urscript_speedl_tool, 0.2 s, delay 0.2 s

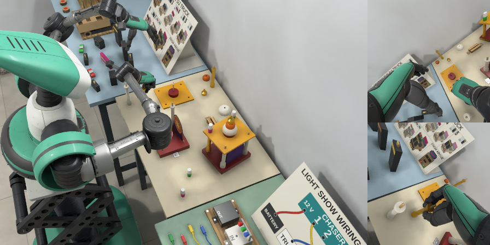R -173 1169 1149, 0 100 0, 60 0 80, 6, tips 15 34 124, 24 55 126, 6 55 125, -10 41 64, -21 40 58. L -170 964 1207, 0 100 0, -92 0 -39, 96, tips 15 12 123, 21 -106 124, 4 -106 125, -13 -107 122, -28 -104 102. Base. Camera 1265, 0 77 64, 100 0 0

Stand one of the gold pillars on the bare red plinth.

speedl(in_tool([-0.121, -0.091, -0.045, -0.07, 0.02, 0.32]), a=5) # right
rq_move(255) # right
set_thumb([0.000, -0.006, 0.000]) # right
set_index([-0.002, -0.010, -0.005]) # right
set_middle([0.000, 0.000, 0.000]) # right
set_ring([0.000, 0.000, -0.007]) # right
set_little([-0.002, 0.000, -0.008]) # right
speedl(in_tool([0.000, 0.000, 0.000, 0.00, 0.00, 0.00]), a=5) # left
rq_move(0) # left
set_thumb([0.000, 0.000, 0.000]) # left
set_index([0.000, 0.000, 0.000]) # left
set_middle([0.000, 0.000, 0.000]) # left
set_ring([0.000, 0.000, 0.000]) # left
set_little([0.000, 0.000, 0.000]) # left
set_base([0.000, 0.000, 0.00])
